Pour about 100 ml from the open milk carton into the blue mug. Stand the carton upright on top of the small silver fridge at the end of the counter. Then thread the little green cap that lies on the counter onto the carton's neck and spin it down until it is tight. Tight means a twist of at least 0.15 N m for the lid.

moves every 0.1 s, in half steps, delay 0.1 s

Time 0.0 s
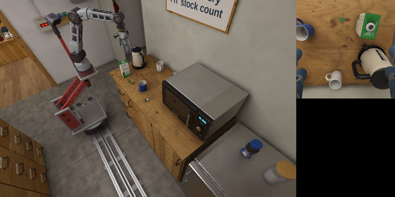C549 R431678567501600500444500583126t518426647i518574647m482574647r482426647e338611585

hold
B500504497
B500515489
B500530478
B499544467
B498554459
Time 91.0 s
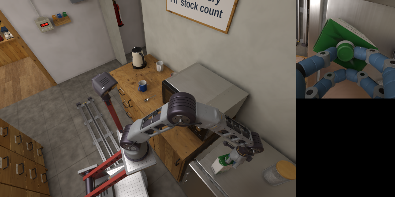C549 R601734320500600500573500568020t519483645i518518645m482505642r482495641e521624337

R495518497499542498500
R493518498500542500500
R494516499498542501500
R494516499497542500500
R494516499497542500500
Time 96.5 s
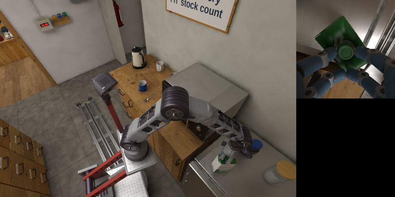C549 R594732327501600499442500419026t518480646i518521647m482507642r482493642e515618340

R500480500t500486501i500511500m500519504r500481504
R500462500t500490501m500519503r500481504
R502436499t500496501i500505501m500514503r500486503
R503416500m500508501
R502410499r500496501
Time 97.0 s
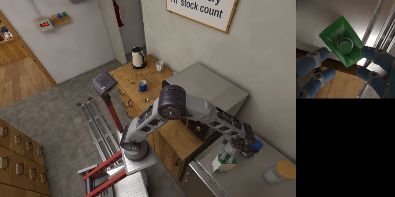C549 R594722327501600499442500419047t518468646i518531647m482528646r482472646e510615341

R500418500
R500438500
R501456502r500499500
R503478500
hold
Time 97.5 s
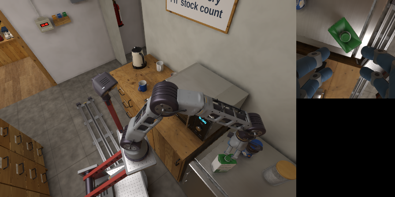C549 R594705327501600499442500419047t518469647i518531647m482531646r482470647e505613342

hold
hold
hold
hold
hold
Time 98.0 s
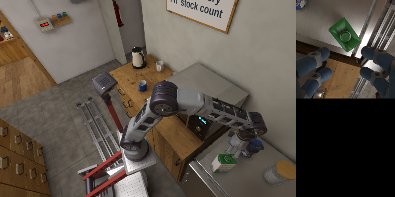C549 R594705327501600499442500419047t518469647i518531647m482531646r482469647e505613342

hold
hold
hold
hold
hold
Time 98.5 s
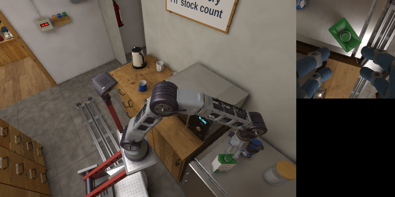C549 R594705327501600499442500419047t518469647i518531647m482531646r482469647e505613342

hold
hold
hold
hold
hold
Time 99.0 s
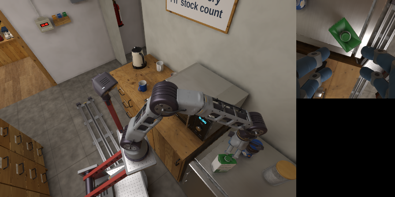C549 R594705327501600499442500419047t518469647i518531647m482531646r482469647e505613342

done
